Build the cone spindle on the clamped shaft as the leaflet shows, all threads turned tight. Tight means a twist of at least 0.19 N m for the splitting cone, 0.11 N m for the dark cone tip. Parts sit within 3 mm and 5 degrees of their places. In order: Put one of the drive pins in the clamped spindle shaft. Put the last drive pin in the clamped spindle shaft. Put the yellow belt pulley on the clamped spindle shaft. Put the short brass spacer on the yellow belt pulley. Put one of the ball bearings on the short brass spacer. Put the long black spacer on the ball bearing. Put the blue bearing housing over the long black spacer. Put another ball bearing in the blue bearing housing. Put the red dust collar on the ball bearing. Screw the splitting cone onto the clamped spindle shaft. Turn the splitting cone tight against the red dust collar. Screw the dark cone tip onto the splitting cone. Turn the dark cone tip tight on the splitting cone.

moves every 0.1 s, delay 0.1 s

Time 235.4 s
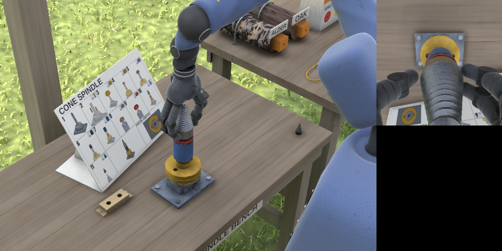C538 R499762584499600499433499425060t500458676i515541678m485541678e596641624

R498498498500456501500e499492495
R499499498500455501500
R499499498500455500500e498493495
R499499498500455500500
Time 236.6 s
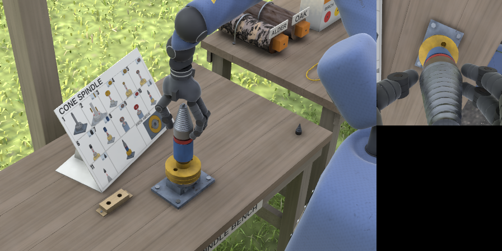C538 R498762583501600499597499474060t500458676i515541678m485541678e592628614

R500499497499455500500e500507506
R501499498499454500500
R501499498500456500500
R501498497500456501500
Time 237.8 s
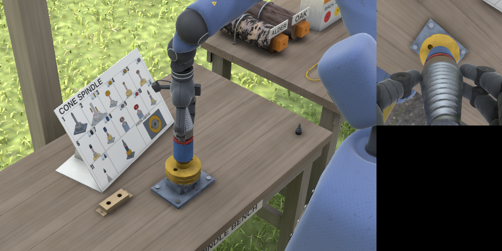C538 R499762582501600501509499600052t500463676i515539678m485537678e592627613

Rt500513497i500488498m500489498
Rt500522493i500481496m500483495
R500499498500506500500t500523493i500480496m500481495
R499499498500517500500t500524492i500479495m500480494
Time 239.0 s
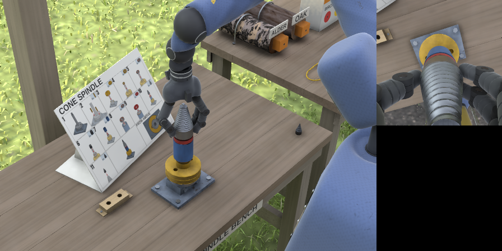C538 R498762582502600499593499537047t500465676i515537678m485535678e592635619

R499498500501545500500e502510507
R500498501500545499500
R500499501500544499500
R500499501501545499500e501510508
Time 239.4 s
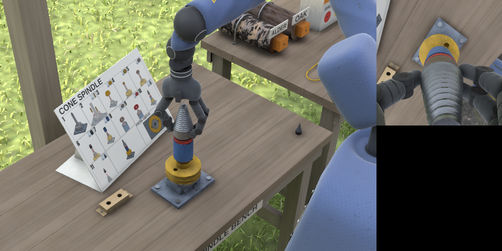C538 R498762583501600498596499473047t500465676i515537678m485535678e593639622

R501498500501545499500
R501499500501545499500
R502499500500544499500e503511507
R502498500500545499500
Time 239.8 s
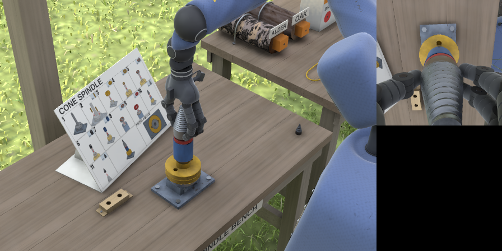C538 R498762583500600498554499416047t500466676i515537678m485535678e594644626

R502499500501545499500
R502499500501545499500e502509506
R502499499500545500500
R503499499500545500500e504500501
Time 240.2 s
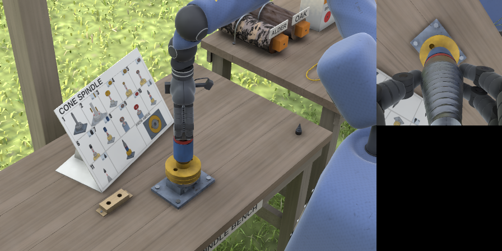C538 R498762584499600499491499400047t500466676i515537678m485535678e595648628

R503498499500545499500e502490495
R502499498501544499500
R502499498501544499500e500504502
R502499498500545500500
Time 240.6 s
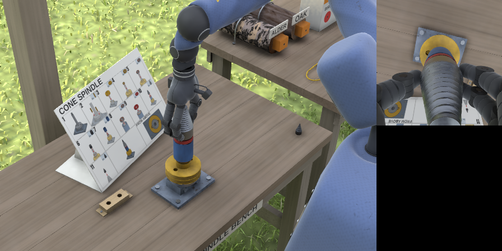C538 R498762584498600500433499426047t500466676i515537678m485535678e596646627

R502499497500546500500e500507504
R502499497500545499500e499492496
R502499497501545499500e497489493
R501499497501545499500
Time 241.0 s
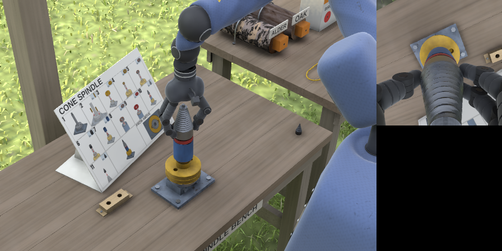C538 R499762584498600501402498482047t500466676i515537678m485535678e596644626

R501499497500541499500t500512497i500489498m500490498e498506503
R501499497500535500500t500501500i500500501m500500501
R501499497500524500500t500499500i500502500m500501500
R501499498500511499500t500498500i500503500m500503500
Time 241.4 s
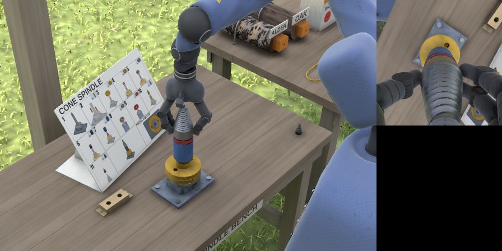C538 R499762583498600501404498529050t500464676i515538679m485536679e595646627

R500499498500503499500t500497499i500503499m500503499
Rt500496500i500503500m500503500
Ri500502500
R500499499500493500500i500499500m500502500
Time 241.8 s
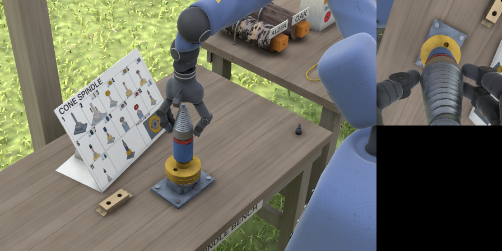C538 R499762583499600501406499535057t500461676i515542678m485540678e595647627

R500499499500482500500t500498501i500499500e501497499
R500498499500471500500
R500498500500462500500e503495498
R499499500500457500500
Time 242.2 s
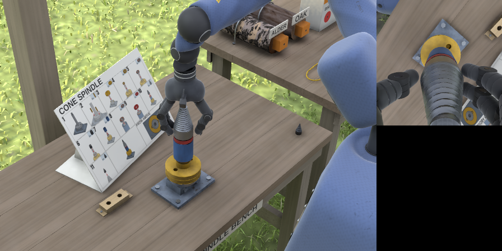C538 R499762583499600501400499505060t500458677i515541678m485541678e595645627

R499499500500455500500e502495497
R499498499499455500500
R499498499499455500500e502494497
R499499499500455501500
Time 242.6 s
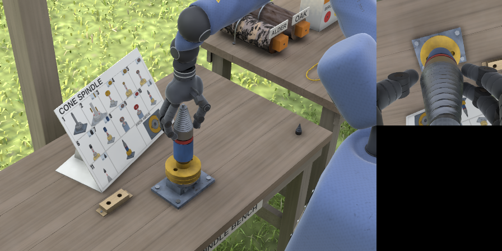C538 R499762584499600500417499444060t500458677i515541678m485541678e596643625

R499499499500455501500e500493496
R499498499500456500500
R499498499500455500500e498493495
R499499498500455500500
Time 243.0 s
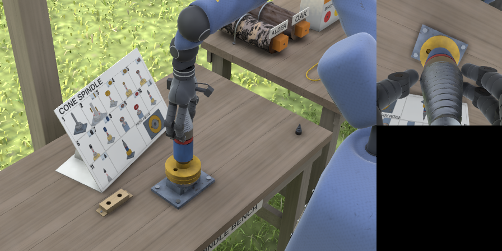C538 R498762584499600499469499405060t500458677i515541678m485541678e596639623

R498499498499455500500e498493494
R499499498500455500500
R499498498500455501500m500499500e498491493
R499498497500456501500
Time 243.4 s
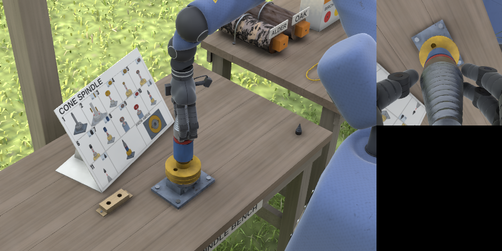C538 R498762584500600499534499406060t500458677i515541678m485541678e594636620

R499499498500456500500e496492493
R499499498500455500500
R500498498499455500500e497490492
R500498497499455500500
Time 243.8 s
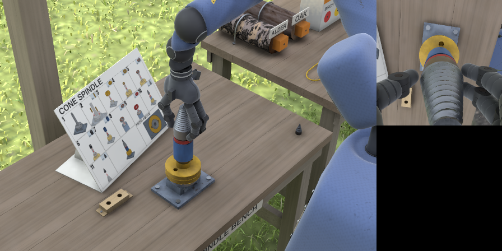C538 R498762583501600498588498452060t500458677i515541678m485540678e593630616

R500498497500455500500
R501499497500455501500e499505503
R501499497500456501500
R501500498499455500500
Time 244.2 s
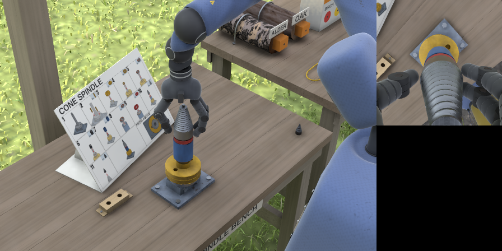C538 R498762582501600499600499508060t500458677i515541678m485540678e592628614

R500498498500455500500
R500498497500456500500e500504503
R501498497500455500500e501508507
R502500499499455500500
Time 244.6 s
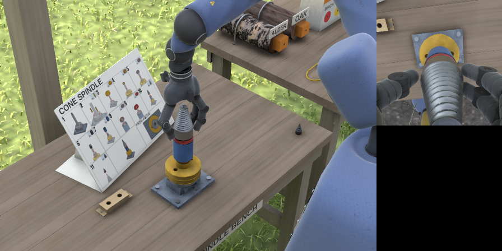C538 R498762582502600500575498567060t500458677i515541678m485540678e591628613

R501499499499455500500
R501499498500459501500t500506500i500495500m500495500
R501498498500465501500e502502502
R501499498500476500500t500506500i500495500m500495500e502510509
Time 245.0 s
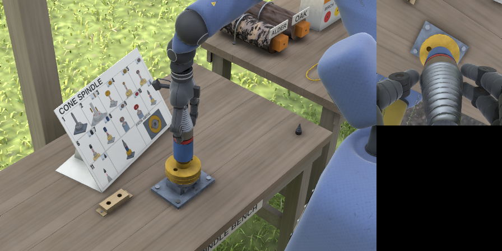C538 R498762582501600501522499597055t500461677i515539678m485538678e592627613

R501499499500489500500t500501499i500499499m500499499
Rt500509497i500491498m500492498
Rt500519494i500485496m500486496
Rt500526492i500481496m500482496
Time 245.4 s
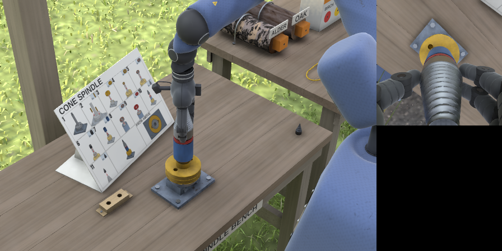C538 R499763582501600501507499600050t500464676i515537678m485535678e592629615

R500498498
Ri500480496m500482496
R500497498
Ri500480495
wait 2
R499497498500511500500
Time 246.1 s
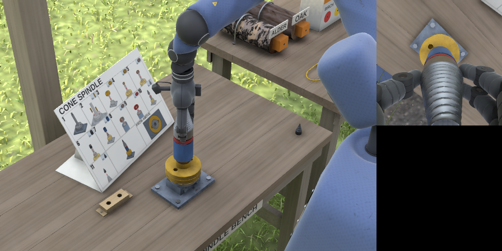C538 R499763582501600502507498600048t500465676i515537678m485535678e592629615

R499498498500524500500
R499498498500536500500
R498498498500543500500
R498498499500547500500e499511508
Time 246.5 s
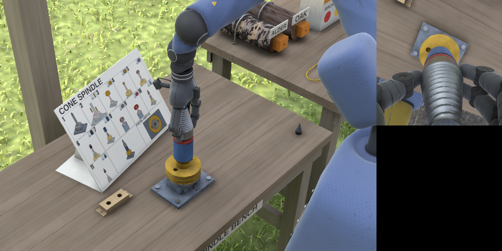C538 R498763582501600501551499586048t500465676i515537678m485535678e592633618

R499498499500547500500
R499498499500547500500
R499498500500547500500e501513508
R499498500501547499500
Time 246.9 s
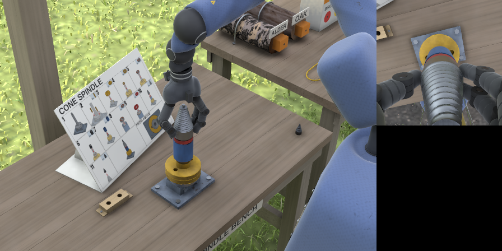C538 R498763582501600499590499543048t500465676i515537678m485535678e592636620

R499498499501547499500
R500498500501547500500e503512509
R500498500500546500500
R501498500500547500500
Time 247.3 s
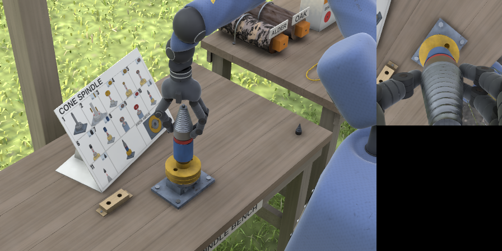C538 R497763583501600499597499476048t500465676i515537678m485535678e593640623

R501498500501547499500e502511508
R501498500501547499500
R501498499501547499500e502509506
R501498499500547500500
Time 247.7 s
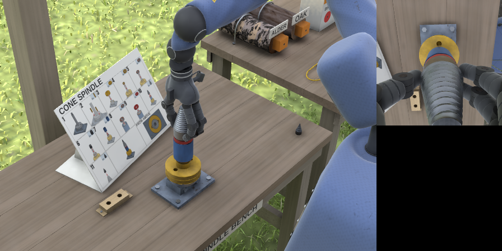C538 R498763583500600499554499416048t500465676i515537678m485535678e594646627

R502498499500547500500e504509506
R502498499500547499500
R502498499501546499500
R502498498501547499500e501509505
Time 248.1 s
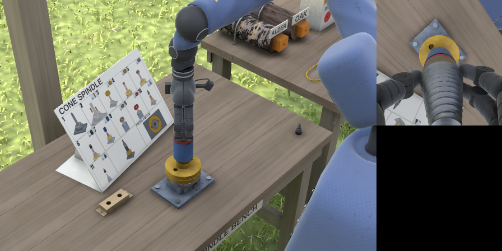C538 R498763584499600498497498400048t500465676i515537678m485535678e595648628

R502498498500547500500e502497499
R502498498500547500500e502490495
R502498497501546499500
R502498497501544499500e500494496
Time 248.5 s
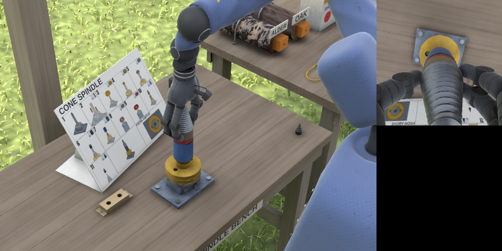C538 R499763584498600499435498424048t500465676i515537678m485535678e596648628

R501498497500540500500e500488493
R501498497500533500500
R501498497500527499500
R501498497500524499500e499504502
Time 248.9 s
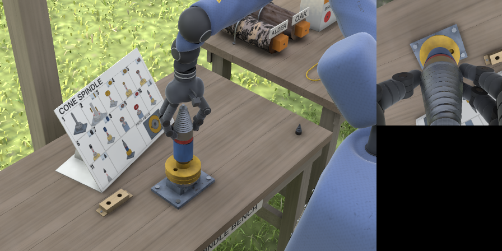C538 R499763584498600500404498472048t500465676i515537678m485535678e596646627

R501498497500524499500
R501498497501524500500
R501498497501524500500
R501498497500524499500e498503501
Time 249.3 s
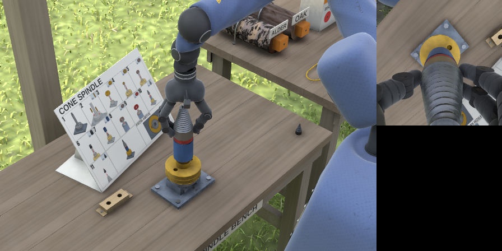C538 R499763583498600501400498506048t500465676i515537678m485535678e595647628

R500498497500524499500
R500498497500524499500
R500498497500523500500
R500498497500515500500
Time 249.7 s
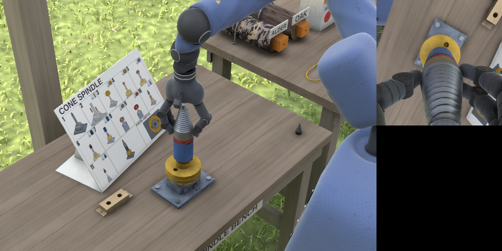C538 R499763583499600501406498535048t500465676i515537678m485535678e594648628

hold
R500499498500500500500
R500499498500499500500
hold
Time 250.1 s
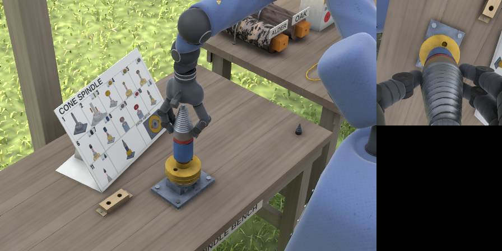C538 R499763583498600502409498542048t500465676i515537678m485535678e595649628

hold
hold
R500498498t500520494i500483496m500484496e501497499
R500497498t500509498i500493499m500493499e502492496
R500496498t500499500i500501500m500501500e502489494
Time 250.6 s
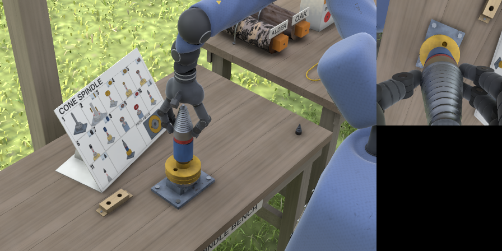C538 R499763583498600502409498542048t500465676i515537678m485535678e595647627

Rt500498500i500502500m500502500e502490495
R500496498t500497500i500503500m500503500
Rt500497500i500503500m500503500
Rt500495500i500503500m500504500
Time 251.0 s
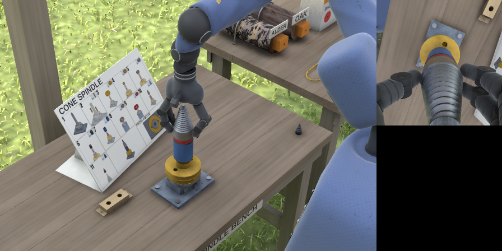C538 R499762583498600502409498542055t500462676i515540678m485539678e595644626

Ri500501500m500503500
hold
hold
R500499499
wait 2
R500487499
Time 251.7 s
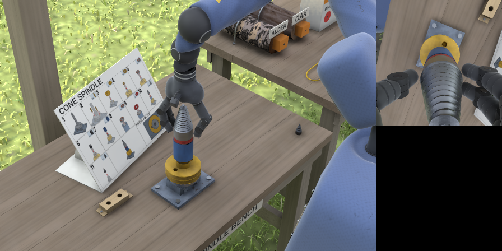C538 R499762583498600502409498542061t500458676i515541678m485542678e595644626

R500474499
R500459498e512480491
R501451498500498500500e514475487
R505446502500486500500e520473486
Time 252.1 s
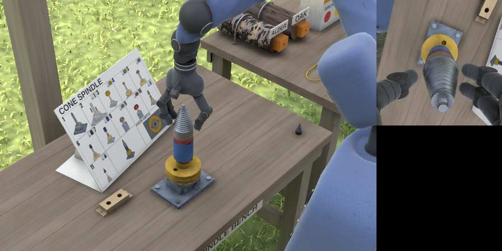C538 R499753583498600502409498542061t500458676i515541678m485542678e598639624

R512449507500473499500t500504500i500496500m500496500e526475488
R524463515500464499500t500512500i500488500m500488500e535483494
R535479522500461499500i500488500m500488500e542492501
R542493527500459499500t500512500i500488500m500488500e547500506
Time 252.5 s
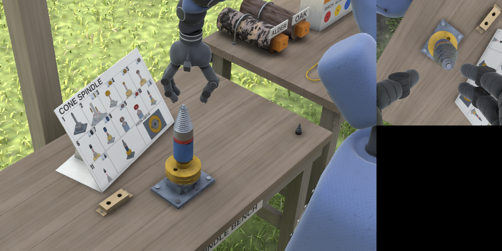C538 R506733588498600501400498503047t500465677i515535678m485535678e615628619

R544502528501457499500t500511500i500488500m500488500e548505508
R543509527501458499500t500507498i500494498m500494498e545510509
R541512526501459499500t500502500i500498500m500498500e543513509
R541515526501459499500t500505499i500496499m500496499e542515509
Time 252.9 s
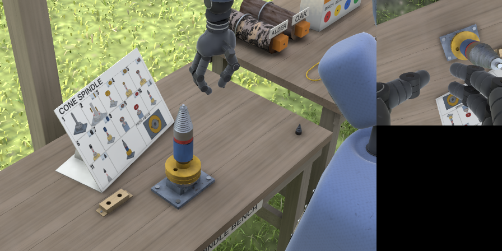C538 R522734599498600501412499452025t500476676i515523678m485523678e630630622

R541517525500459499500t500498501i500501501m500501501e541517508
R541519525500458499500t500503499i500497499m500497499e540520508
R539520525501459499500t500514495i500489497m500489497e538521507
R539522524501459499500t500503499i500497499m500498499e537522506
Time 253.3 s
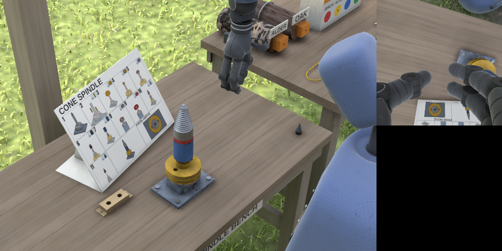C538 R542742612498600500461499408021t500478675i515521677m485522677e652639626

R538523523501459499500t500509497i500492498m500492498e537523506
R537523523501459499500t500492503i500505502m500505502e537525506
R536523523501460500500t500493503e535526504
R536525522500461499500e535527503
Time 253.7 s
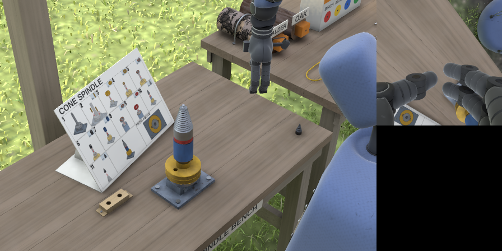C538 R558753623499600500519500402011t500483674i515517677m485517677e668649628

R536526521500460499500m500502501e534529503
R535526521501460500500e533529501
R534526521501461500500
R534528521501461500500
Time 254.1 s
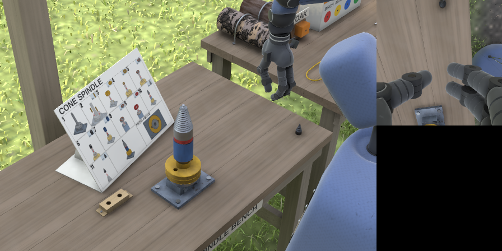C538 R571763631499600500564500423020t500478676i515520678m485521678e678658628

R532529520501461500500e528532500
R532530520501460500500e527531498
R531531519501460499500e525534499
R530533518500461500500
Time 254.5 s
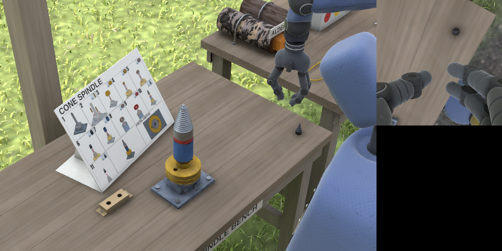C538 R585775641499600500595501470020t500478676i515520678m485521678e691670628

R526535516500462500500
R523537514501463500500
R516532510501468500500e512531500
R509523505501478500500e508527501
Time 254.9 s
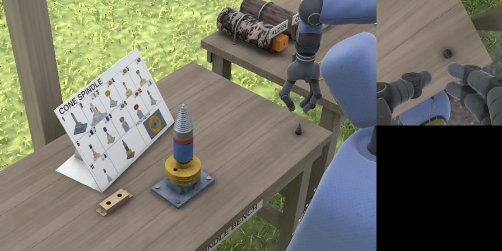C538 R596791648500600499597500524020t500478676i515520678m485521678e699685627

R504512501501488500500e503518501
R501504499501495500500e503509500
Re501506500
hold
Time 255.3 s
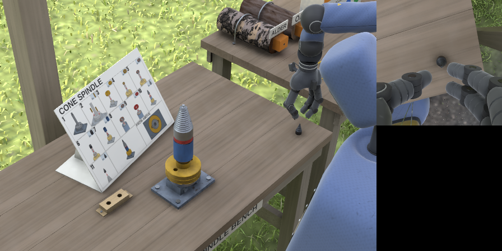C538 R599798650500600500589500545020t500478676i515520678m485521678e702692628

hold
hold
R500508499
R501518500e499512502
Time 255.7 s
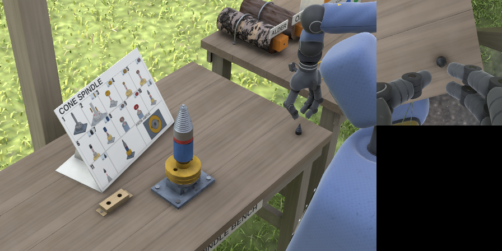C538 R598798650500600500589500545020t500478676i515520678m485521678e702693628

R501526500e498515503
R500527500
R500526499
R500523499t500503500i500497500m500497500e499514502
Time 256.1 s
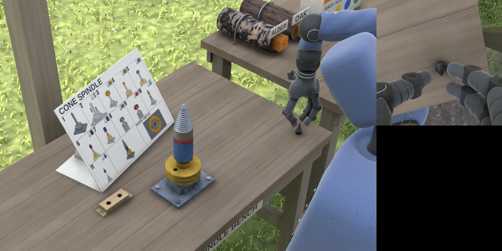C538 R599808651501600500589500545020t500478676i515520678m485521678e700696629

R501518499t500503499i500498499m500497499e501515501
R501512499t500502500i500498500m500498500e502512500
R500505499t500504499i500498499m500497499
Rt500508497i500494498m500494498
